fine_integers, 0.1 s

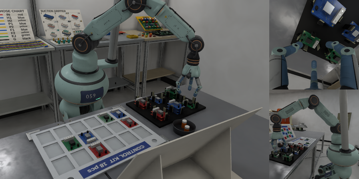R 434 366 73, 0 1 -100, -100 -5 0, 74, tips 0 -44 147, 39 23 147, -39 22 147. Base. Camera 1119 -484 528, -74 54 -40, 57 82 5
43375,36611,7321,-22715,21579,80,7379,0,-4439,14674,3921,2269,14698,-3909,2228,14661,0,0,0

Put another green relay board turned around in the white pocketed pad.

43248,36550,7021,-22708,21578,85,7388,0,-4422,14648,3911,2245,14697,-3908,2239,14660,-2,15,-1
